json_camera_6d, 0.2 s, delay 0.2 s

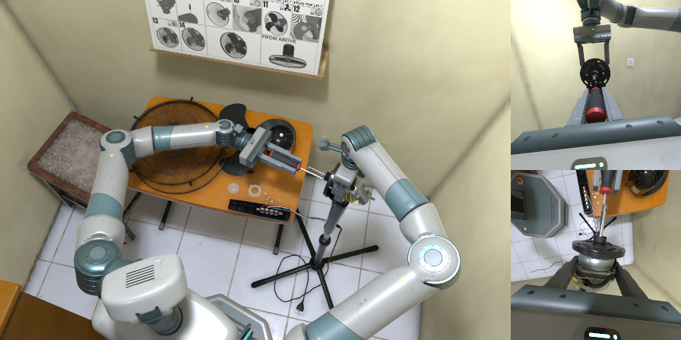R 268 47 1386, 5 45 89, 51 -78 36, 81. L 124 -13 1453, 87 42 -27, -50 76 -42, 30. Base. Camera 2259, -3 -44 -90
{"right": {"position": [0.268, 0.047, 1.386], "rotation": [-0.856, -0.443, 0.265, 0.514, -0.778, 0.361], "gripper": 0.081}, "left": {"position": [0.124, -0.013, 1.453], "rotation": [-0.025, -0.500, -0.866, -0.496, 0.758, -0.424], "gripper": 0.030}, "base": [0.000, 0.000, 0.000]}

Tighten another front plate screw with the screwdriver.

{"right": {"position": [0.268, 0.047, 1.386], "rotation": [-0.857, -0.444, 0.263, 0.514, -0.779, 0.359], "gripper": 0.071}, "left": {"position": [0.124, -0.015, 1.453], "rotation": [0.374, -0.904, -0.206, -0.327, 0.079, -0.942], "gripper": 0.020}, "base": [0.000, 0.000, 0.000]}
